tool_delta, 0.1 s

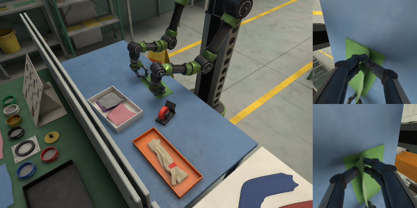R -112 908 1177, 49 86 10, 76 -48 44, 0, tips 0 -9 146, 12 5 146, -12 3 147. L -1 909 987, 28 87 42, -70 48 -53, 0, tips 0 5 146, 12 -3 147, -12 -3 147. Base. Camera 944, -2 72 69, 100 3 0

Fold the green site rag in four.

R501493503498499501500t500519490i500486493m500485492 L500507502502500500500t500481490i500514492m500514493
